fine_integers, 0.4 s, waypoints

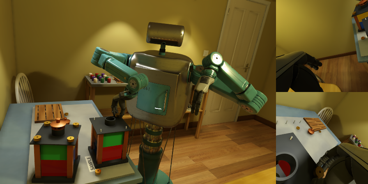R 428 -67 980, 0 0 -100, -44 -90 0, 25, tips 15 27 124, 24 67 126, 6 67 125. L 379 285 1100, 0 0 -100, -100 0 0, 96, tips 15 12 123, 21 -106 124, 4 -106 125. Base. Camera 1226 361 1384, -88 -37 -29, -42 90 11
42825,-6707,98027,30585,-7121,13,2538,1548,2658,12407,2385,6706,12563,642,6688,12544,37883,28546,109987,22203,-22210,-12,9600,1515,1198,12310,2121,-10567,12424,411,-10621,12529,0,0,0

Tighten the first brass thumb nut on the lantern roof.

42893,-6721,98005,30355,-8106,0,2164,1549,2860,12407,2385,6304,12563,642,6381,12544,37912,28533,109974,22202,-22211,-11,9600,1515,1198,12309,2121,-10567,12424,411,-10621,12529,3,-1,3
